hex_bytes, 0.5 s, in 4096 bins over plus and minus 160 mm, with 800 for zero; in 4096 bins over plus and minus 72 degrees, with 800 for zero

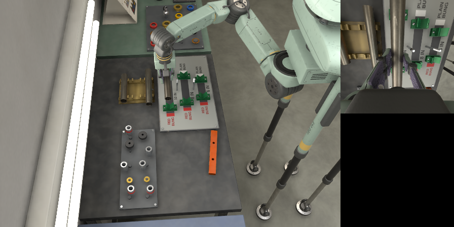R -22 1058 990, 4 99 14, 100 -5 6, 28. Base. Camera 1165, -1 80 60, 100 1 0

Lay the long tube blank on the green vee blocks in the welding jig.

7F081B85D800800800FFC800800800
